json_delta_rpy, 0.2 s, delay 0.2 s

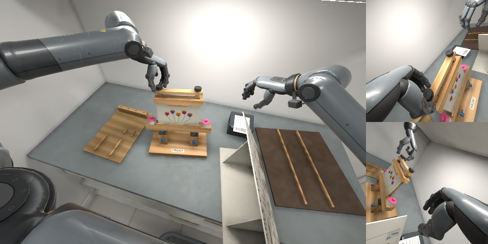R 623 -95 298, 15 21 -97, 58 77 26, 34, tips 17 22 123, 26 72 125, 6 73 125, -15 72 121. L 570 257 327, -18 -4 -98, -94 31 16, 35, tips 17 -21 123, 26 -74 125, 6 -72 124, -13 -40 61. Base. Head 17 49. Camera 124 23 685, 63 19 -75, 29 -96 0

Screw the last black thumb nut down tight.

{"left": {"rotation": {"roll": 2.1, "pitch": 0.0, "yaw": 10.9}, "grip": 0.22, "thumb": {"thumb_x": -0.2, "thumb_y": -8.8, "thumb_z": -0.3}, "index": {"index_x": -1.0, "index_y": 6.4, "index_z": 0.0}, "middle": {"middle_x": 0.0, "middle_y": 7.8, "middle_z": -0.1}}}
